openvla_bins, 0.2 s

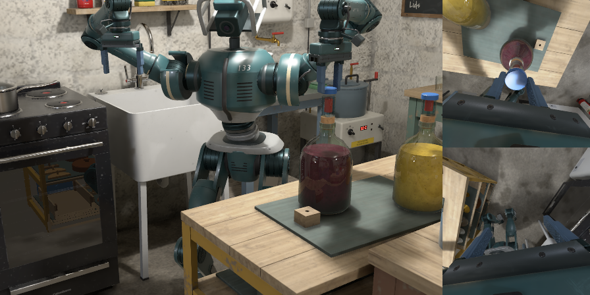R -311 -245 1672, 2 96 29, -95 -7 30, 110. L 294 -164 1439, 2 95 30, -87 16 -46, 43. Base. Camera 628, -2 -96 -29

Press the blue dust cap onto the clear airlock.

128 128 128 128 128 128 254 128 128 128 128 128 128 82 128 128 128
